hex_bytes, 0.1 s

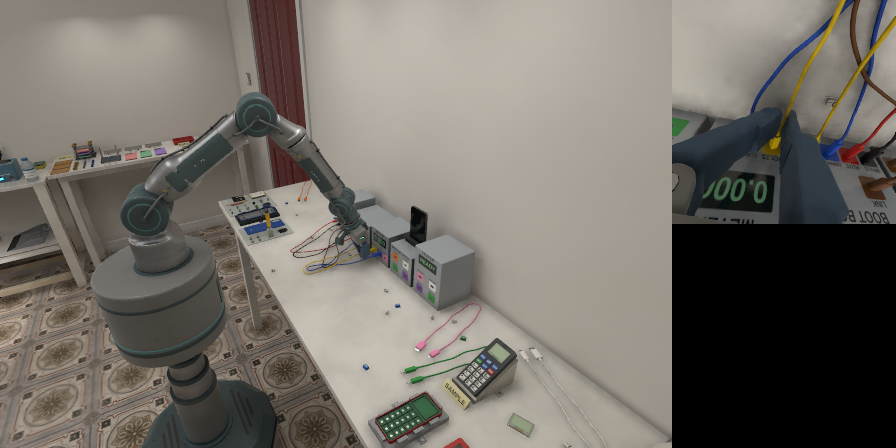R 63 748 1174, 28 93 22, -44 -8 89, 5. Base. Camera 776, -2 47 88, 100 5 0

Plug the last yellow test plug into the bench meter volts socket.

85E809805800800800E63808800802
